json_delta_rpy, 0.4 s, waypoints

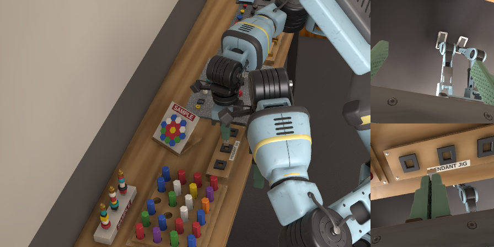R 511 39 918, -1 0 -100, 2 -100 0, 2. L 355 294 1093, 0 0 -100, 0 -100 0, 110. Base. Camera 187 1230 2040, 26 -71 -66, -95 -30 -5

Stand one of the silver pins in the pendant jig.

{"right": {"position": {"x": 1.3, "y": 40.7, "z": -22.6}, "rotation": {"roll": 0.3, "pitch": -0.4, "yaw": -0.5}, "grip": 0.00}, "left": {"position": {"x": -0.1, "y": -0.3, "z": 0.3}}, "base": {"forward": -0.5, "left": 0.1, "turn_left": 0.0}}
